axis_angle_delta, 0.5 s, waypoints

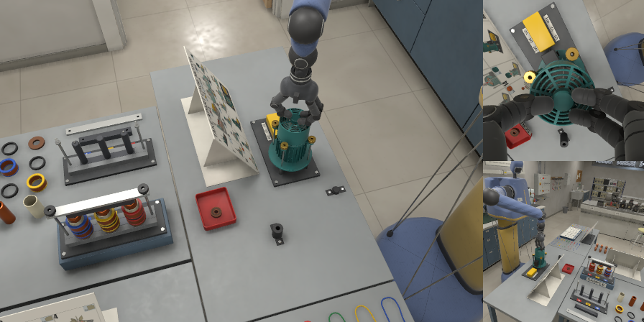R 629 -344 247, -2 1 -100, -85 52 2, 21, tips 0 -24 159, 15 20 161, -15 18 161. Base. Camera 1033 484 1357, -15 -54 -83, -96 27 0

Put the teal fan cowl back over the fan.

position: -0.1 0.0 -0.1; rotation: 0.30 0.95 0.09 0.1; gripper: 4.0; thumb: 0.0 -0.9 -0.1; index: 0.0 1.1 -0.1; middle: 0.0 1.2 -0.1
base: -0.1 0.0 0.0
